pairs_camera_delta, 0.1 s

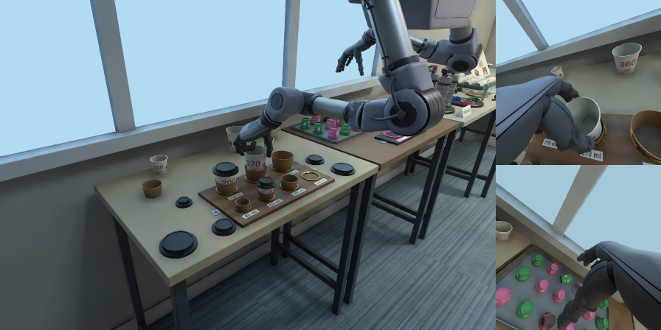R 450 -414 1391, 0 90 43, -64 -33 69, 96, tips 15 -12 123, 26 105 124, 5 106 125, -16 106 122, -40 102 103. L 25 -41 1011, 9 78 61, 94 14 -31, 70, tips 15 -4 124, 24 -89 125, 5 -89 125, -11 -40 65, -27 -38 59. Base. Camera 514, 0 -90 -44

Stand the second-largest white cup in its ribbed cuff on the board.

R: position x=+0 y=+0 z=+0 | L: position x=+0 y=+16 z=+8 rotation rx=+0.1 ry=-0.1 rz=+0.1 grip=-2 thumb thumb_x=+0 thumb_y=-1 thumb_z=+0 index index_x=+0 index_y=+1 index_z=+0 middle middle_x=+0 middle_y=+0 middle_z=+0 ring ring_x=+0 ring_y=+0 ring_z=+0 little little_x=+0 little_y=+0 little_z=+0
